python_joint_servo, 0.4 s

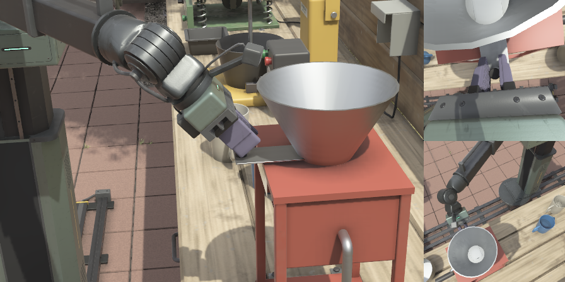R joints -34 216 208 36 -69 -64, 736 576 1222, 0 65 -76, 100 0 0, 17. Torso joints 891. Camera 1666 488 1654, -91 4 -42, 6 100 -4
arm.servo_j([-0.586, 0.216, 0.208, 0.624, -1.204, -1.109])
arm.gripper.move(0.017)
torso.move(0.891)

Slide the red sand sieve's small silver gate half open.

arm.servo_j([-0.563, 0.210, 0.202, 0.632, -1.217, -1.129])
arm.gripper.move(0.000)
